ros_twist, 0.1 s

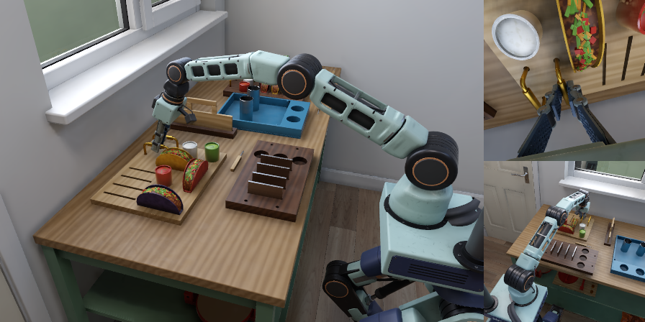R 801 -137 66, 37 -1 -93, 4 100 0, 13. Base. Camera 256 840 707, 22 -81 -54, -96 -27 2

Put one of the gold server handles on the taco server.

twist: {linear: {x: 0.000, y: 0.000, z: 0.034}, angular: {x: 0.00, y: 0.00, z: 0.00}}
gripper: {position: 0.000}
cmd_vel: {linear: {x: 0.000, y: 0.000}, angular: {z: 0.00}}
